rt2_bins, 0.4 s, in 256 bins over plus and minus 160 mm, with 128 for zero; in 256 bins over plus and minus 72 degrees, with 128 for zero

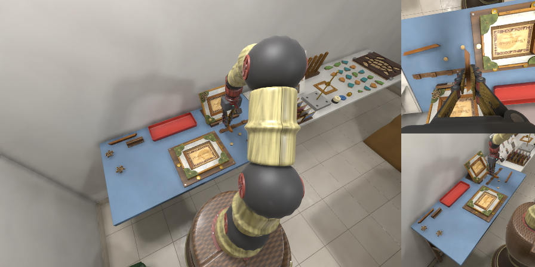R 484 -292 160, 0 0 -100, 18 98 0, 12. Base. Camera 39 150 899, 50 -30 -81, -52 -86 0

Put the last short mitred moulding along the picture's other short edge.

0 99 199 83 127 128 135 255 128 128 128
